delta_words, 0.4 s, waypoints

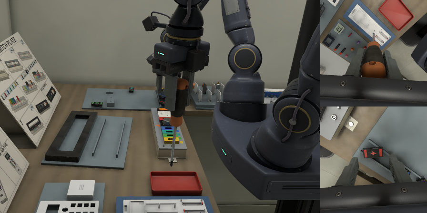R 53 459 1250, 0 100 0, -74 0 67, 54. L 54 249 627, 0 100 0, 73 -1 69, 33. Base. Camera 529, 3 38 92, 100 -7 0

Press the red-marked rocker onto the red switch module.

R right 1 down 11 near 1 tipaway 0 L right 0 close 33
